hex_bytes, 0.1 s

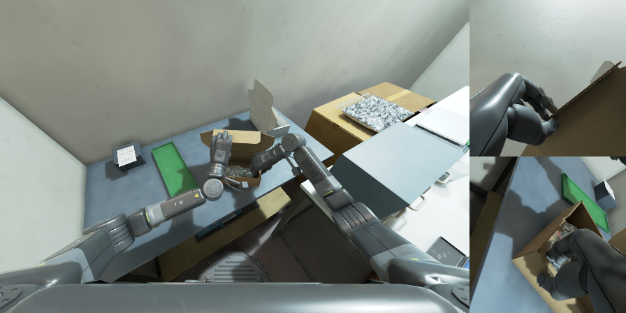R 115 605 409, -1 98 18, -98 3 -18, 4, tips 17 38 124, 21 59 124, 5 55 125, -13 52 121, -28 56 110. L -27 449 467, 9 35 93, -14 93 -33, 6, tips 16 -37 124, 22 -58 127, 4 -56 125, -13 -53 122, -27 -55 110. Base. Head 0 50. Camera 663, 0 77 64, 100 0 0

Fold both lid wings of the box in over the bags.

800800800800800800FFF8008008008008008008008008008008008008008008007FD8358077E28037FDD888008008007FB8017ED8007E97F78007D87FA80C8067FA800800800800800
